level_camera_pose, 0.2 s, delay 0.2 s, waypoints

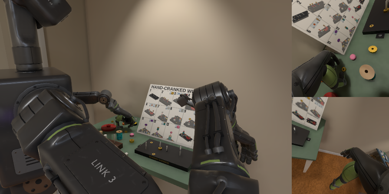R 213 296 440, -1 100 0, 84 1 54, 96, tips 15 -12 123, 21 106 124, 4 106 125, -13 107 122, -28 104 102. L -122 440 998, -1 100 0, -95 -1 -32, 15, tips 17 -26 106, 17 -68 108, 7 -44 74, -10 -40 66, -22 -39 59. Base. Camera 1264, 0 24 97, 100 1 0
R553574360499600500584501554096t500500500i500500500m500500500r500500500l500500500 L469610499499600500405499468015t500500500i500500500m500500500r500500500l500500500 B500500500

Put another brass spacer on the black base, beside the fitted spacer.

R553574360500600500584500554096 L470611499499600500405499468015m500500499l501500500
